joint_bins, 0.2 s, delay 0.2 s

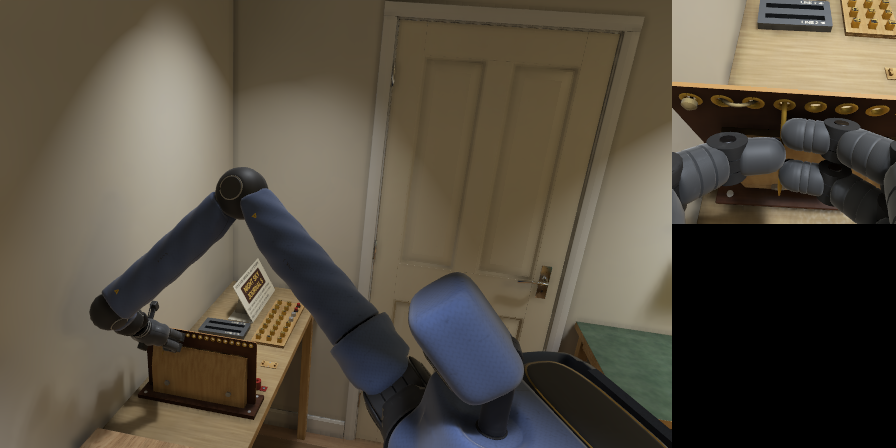R joints -38 137 -7 97 -71 3 -39, 556 -889 201, -29 -65 -70, -91 42 0, 0, tips 0 -11 157, 15 7 159, -15 8 159. Torso joints 645. Base. Camera 442 475 1073, -26 -91 -33, -97 25 7

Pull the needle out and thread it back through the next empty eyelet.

128 128 128 128 128 128 128 0 128 126 129 128 129 128 128 129 129 128 128 128 128
